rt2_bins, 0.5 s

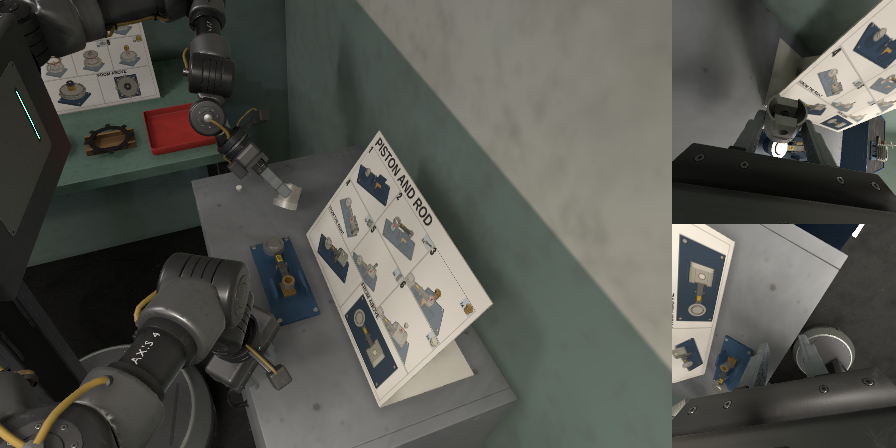R 485 -260 133, 18 13 -98, -54 -81 -21, 40. L 528 145 126, 66 -32 -68, 21 -79 58, 50. Camera 537 -639 898, 9 66 -75, 99 -9 4

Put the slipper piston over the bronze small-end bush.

0 128 128 128 128 128 128 162 131 88 131 90 177 159 161
